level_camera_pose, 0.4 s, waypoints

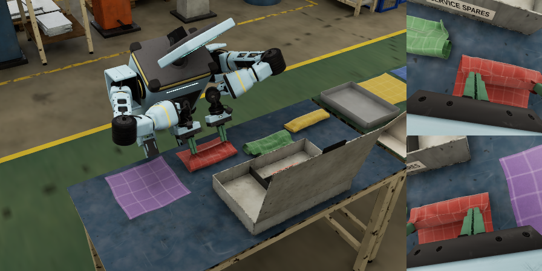R -52 1199 1463, 26 88 -40, -85 1 -53, 2. L 83 1197 1550, 23 89 -39, -86 1 -51, 2. Base. Camera 1272, -1 61 80, 100 1 0
R487800616526588460415501447002 L521799637523589461414501449002 B500500500

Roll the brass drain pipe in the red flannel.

R486807617527587458415501447000 L520807639525588459414501449000
